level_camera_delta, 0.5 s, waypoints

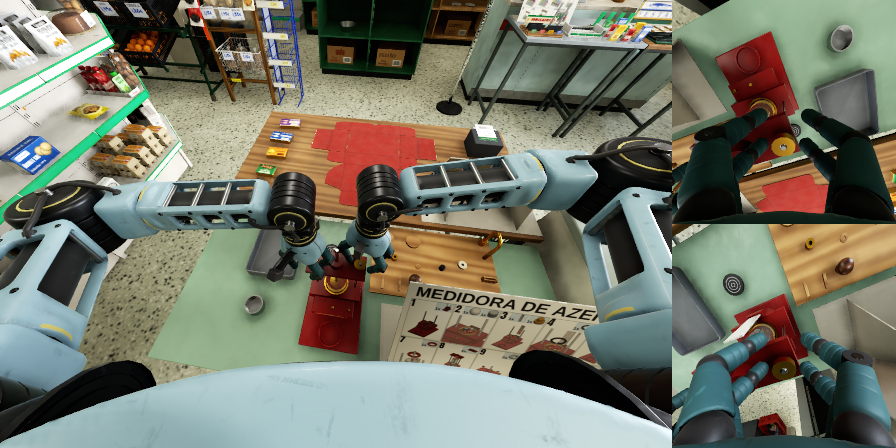R 65 478 221, 0 100 0, 86 0 -51, 34, tips 18 -25 131, 19 25 131, -19 26 131, -19 -26 131. L -64 477 205, 0 100 0, -86 0 51, 34, tips 19 26 131, 19 -25 131, -19 -26 131, -19 26 131. Base. Camera 731, 0 84 55, 100 0 0

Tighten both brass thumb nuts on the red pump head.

R506500493500555500466t500518496i500476492m500475492r500524493 L494500507500555500466t500482496i500524493m500524493r500476493 B500500500
